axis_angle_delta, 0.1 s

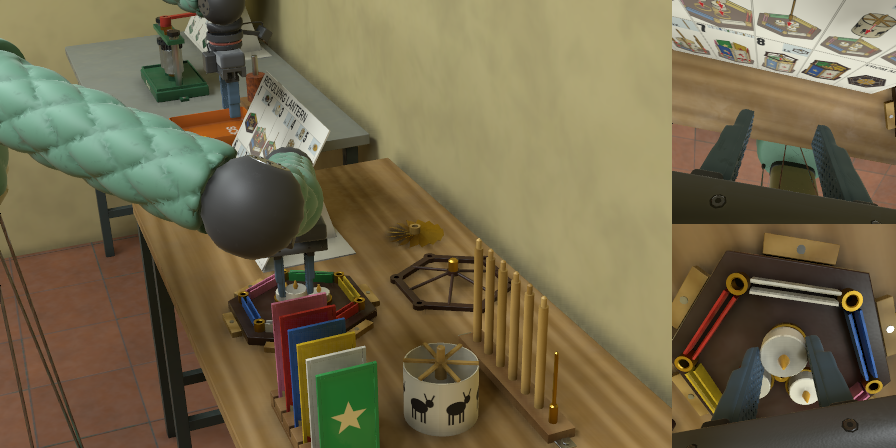R 599 -191 79, 0 -1 -100, -99 14 0, 36. L 607 224 272, 0 0 -100, 0 -100 0, 50. Base. Camera 193 -1670 920, 28 86 -43, 94 -33 -4

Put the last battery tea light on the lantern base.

right position: 0.3 1.5 -2.1; rotation: 0.01 -0.17 -0.99 1.5; gripper: 2.7
left position: 0.0 0.0 0.0; rotation: 0.07 -1.00 0.04 0.1
base: 0.0 0.0 0.0
